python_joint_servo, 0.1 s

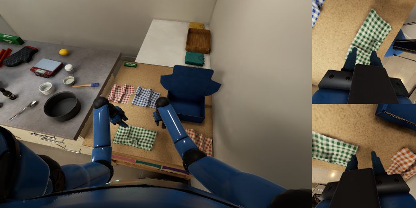R joints -29 22 69 0 -91 6, 508 23 124, 0 1 -100, 40 -92 -1, 40. L joints 17 6 96 23 -106 -86, 462 245 165, 3 -38 -92, -96 -25 7, 40. Torso joints 835. Base. Head 7 56. Camera 101 7 948, 55 7 -83, 12 -99 0
right.servo_j([-0.508, 0.386, 1.211, 0.004, -1.593, 0.100])
right.gripper.move(0.040)
left.servo_j([0.299, 0.100, 1.677, 0.402, -1.842, -1.502])
left.gripper.move(0.040)
torso.move(0.835)
base.move(0.000, 0.000, 0.000)
head.move(0.120, 0.979)

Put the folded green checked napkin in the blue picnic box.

right.servo_j([-0.514, 0.394, 1.219, 0.006, -1.610, -0.042])
left.servo_j([0.286, 0.073, 1.729, 0.369, -1.853, -1.407])
